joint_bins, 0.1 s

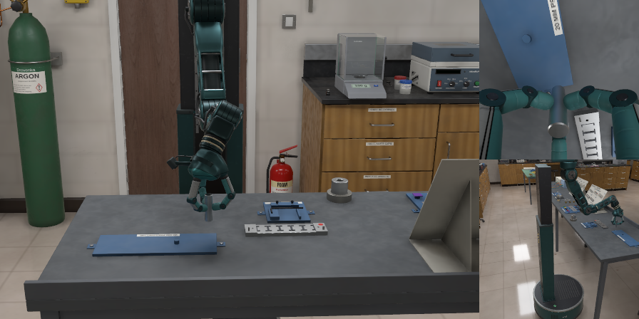R joints -9 24 86 -29 -82 -134, 560 23 83, 1 0 -100, -77 64 0, 15, tips 0 -16 135, 13 7 136, -14 8 136. Torso joints 768. Base. Camera 1927 93 640, -96 1 -30, 0 100 0

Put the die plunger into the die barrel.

119 123 138 128 122 125 0 128 128 128 128 128 128 128 128 128 128 128 128 128
